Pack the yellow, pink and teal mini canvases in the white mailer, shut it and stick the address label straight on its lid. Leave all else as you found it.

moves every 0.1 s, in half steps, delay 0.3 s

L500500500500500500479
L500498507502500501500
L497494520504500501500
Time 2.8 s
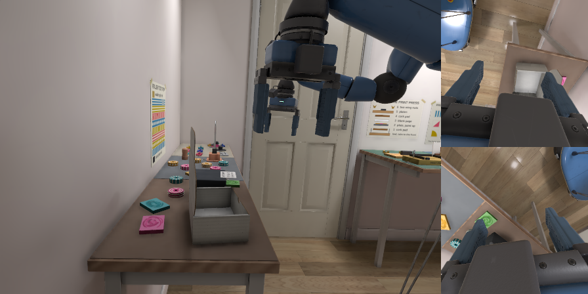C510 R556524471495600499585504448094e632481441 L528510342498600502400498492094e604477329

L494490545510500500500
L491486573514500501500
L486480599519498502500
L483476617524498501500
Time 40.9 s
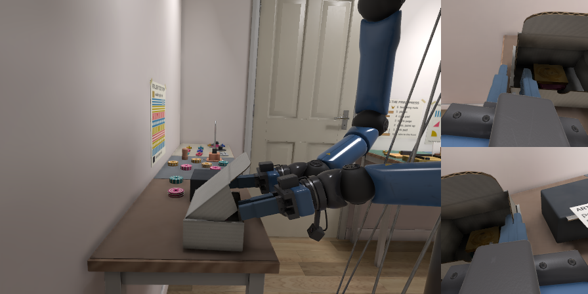C510 R506552402401515505505504600001e623510443 L513552360405530500505518598024e625507313

L503488472472512481500
L495482474474514481500
L488476476474516481500
L485474476473516482500
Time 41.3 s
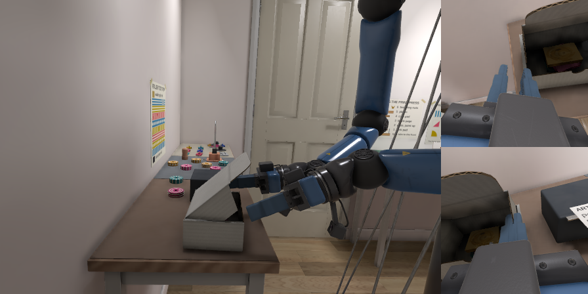C510 R506552402401515505505504600001e623510443 L516551354410544499518538591024e632505311

L480468487473518482500
L474460498474520481500
L472456501476520479500
L469454504474520478500
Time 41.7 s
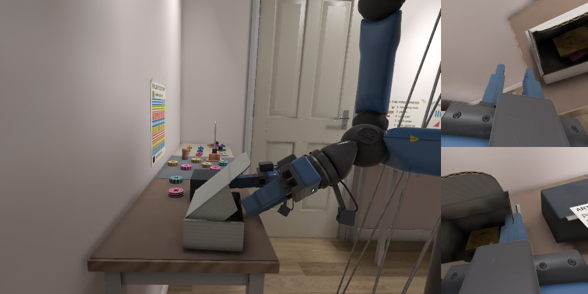C510 R506552402401515505506504600001e623510443 L513546349417555500534551579032e634505315

L463444523468528473500
L461434549462540467500
L475444576460548463500
L496464596463550463500
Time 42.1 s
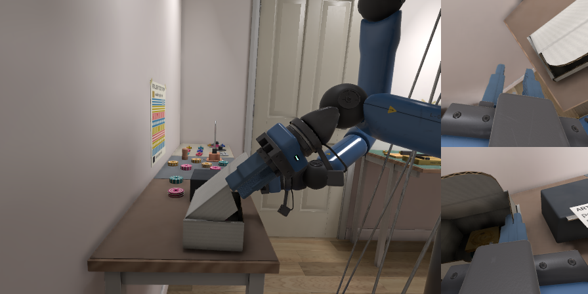C510 R506552402401515505506504600001e623510443 L507536350427568500554558561032e626508321

L516488599469546467500
L527504590476540472500
L529516564484528481500
L527522538492516491500
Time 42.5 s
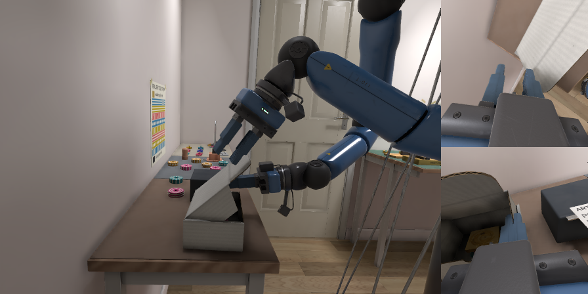C510 R506552402401515505506504600001e623510443 L503525367447585501583552520032e600510332

L524526515498508503500
R500502500 L519528504500504513500
L513532500500500517500
L507534500501500518500
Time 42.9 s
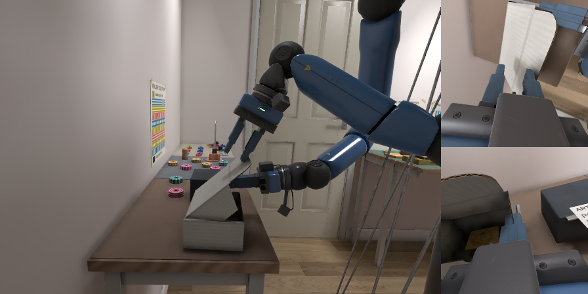C510 R506552402401515505505504600001e623510443 L509529380457590500590543499031e593509338

L500532500501500516500
L496528499500500513500
L496520499
L496514499499500504500
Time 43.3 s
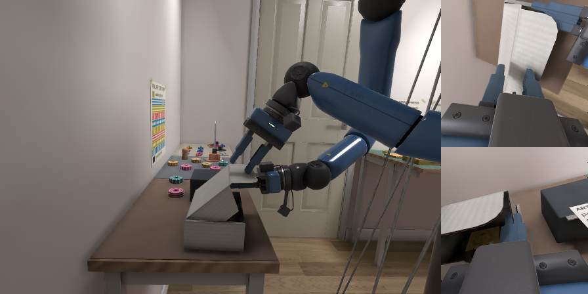C510 R507552402401515505506504600001e623510443 L512535380446584501584554498031e602511332

hold
hold
L503496500501500498500
L504490501501500496500
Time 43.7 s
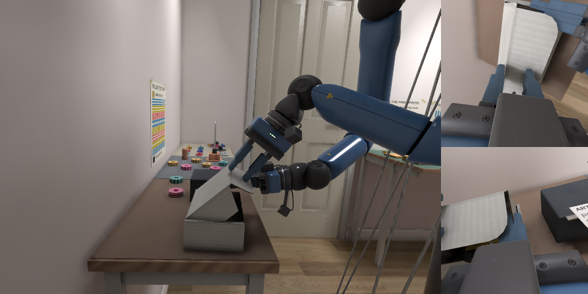C510 R507552402401515505506504600001e623510443 L511539380441581501581559498031e605511330

L506486499
R499502502500500497523 L503486500500500497500
L503492500500500497500
hold
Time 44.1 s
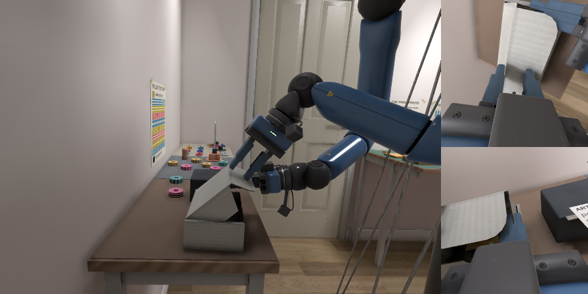C510 R507552402401515505506504600001e623510443 L512538380442582501582558498031e605511330

hold
hold
R498498499500500500500
hold
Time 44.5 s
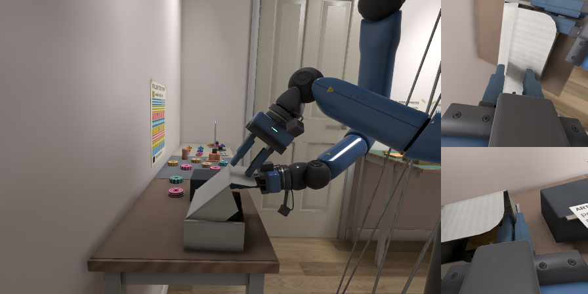C510 R507552402401516505506504600015e623510443 L512536380444583501583556498032e604511330

R501500498
hold
R500500500
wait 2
R506500499502498497500
R513500500507496490500
R523500502515492484500
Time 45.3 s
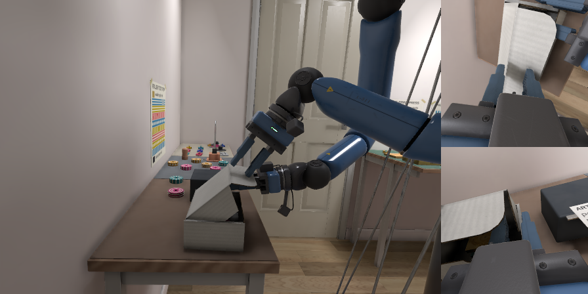C510 R506552402401516505506504600023e623510443 L512536380444583501583556498032e604511330

R529502504520486477500
R528502509520484477500
R522500514518484479500
R521500516517484480500
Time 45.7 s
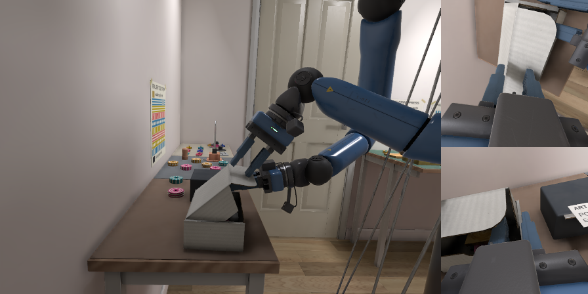C510 R509552402403523503502498600023e626509445 L512536380444583501583556498032e604511330

R518502516519486482500
R508500519519484482500
R498498523517482480500
R493496522517482480500
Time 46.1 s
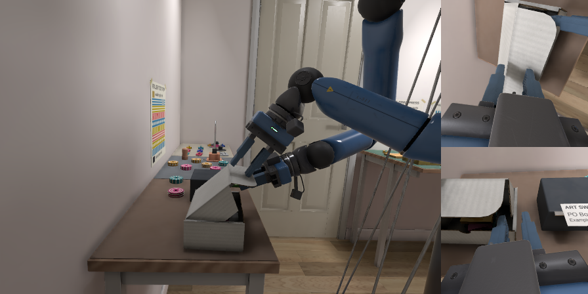C510 R515552405408539496489485598023e633508449 L512536380444583501582556498032e604511330

R492496521517480480476
R481494518514480481500
R472492514514478481500
R467490511516478482500
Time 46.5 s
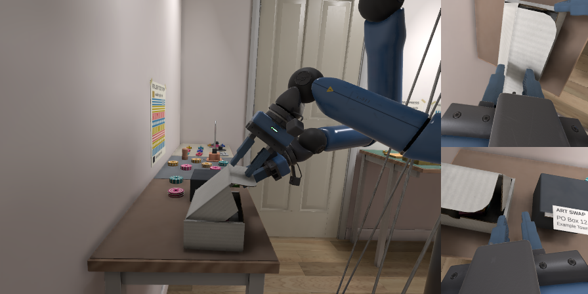C510 R515552410415553491474475593023e637507446 L512536380443582501582557498032e604511330

R461490509516476482500
R439488502518466476500
R414484491521456468500
R406486475521452466500
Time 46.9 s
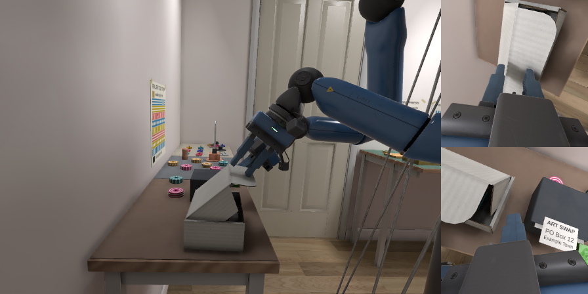C510 R510550413426565485456470585000e631509440 L512536380444583501582557498032e604511330

R411494459519450467500
R427506441516446469500
R444516428510446470500
R461528421506450472500
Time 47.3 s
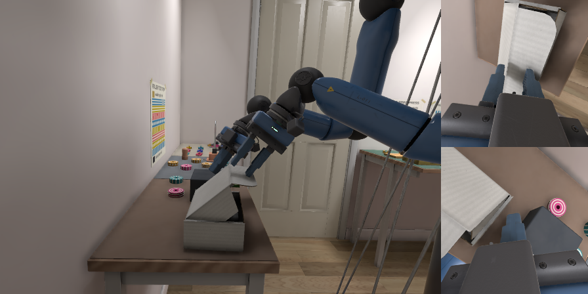C510 R496548412444579477431471566000e602510435 L512536380443582501582557498032e604511330

R478538419504454475500
R491548426502462481500
R498552436501472486500
R505552454500482490500
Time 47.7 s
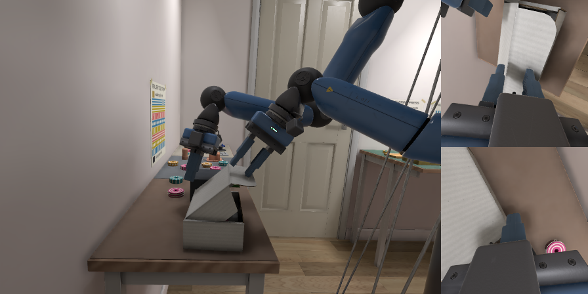C510 R480551397479593468404488526000e571500429 L512536380444583501583556498031e604511330

R510550470501492496500
R512542481
R510528490500500500500
R506516495
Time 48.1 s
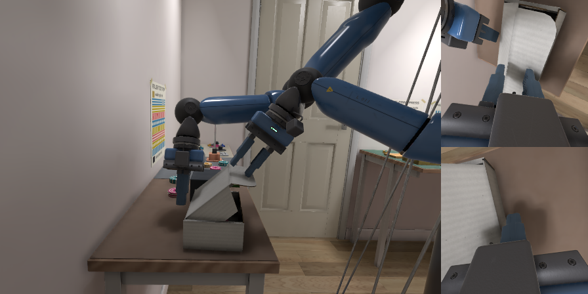C510 R478562382498594466400499503000e555488421 L512536380444583501583556498032e604511330

R504510498
R503504500
hold
hold
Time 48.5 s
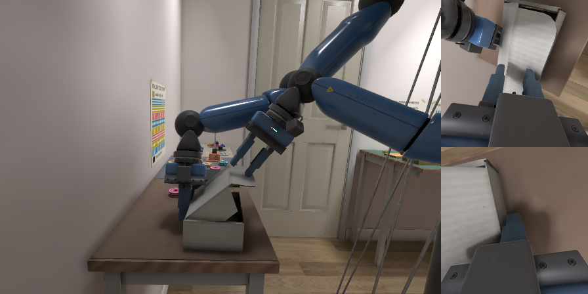C510 R480569379499594466400500502000e553486419 L512536380443582501582557498031e604511330

L497504500
L497508500500500503500
L494514501
L490518500499500504500
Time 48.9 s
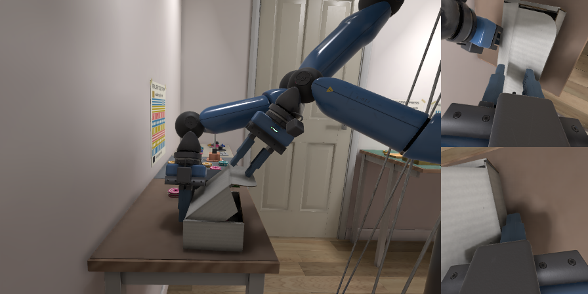C510 R480569379499594466400500502000e553486419 L512536380444583501583556498032e604511330

L486518499
L483518500
L480518500500500503500
L480520500501500506500
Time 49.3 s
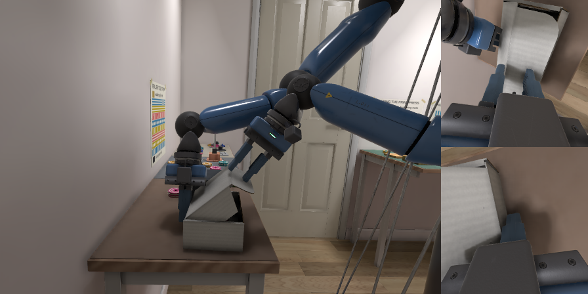C510 R480569379499594466400500502000e553486419 L511539380442582501582558498032e605511330

L487524500500500513500
L496530502500500520500
L503530500501498528500
L508530499501498533500
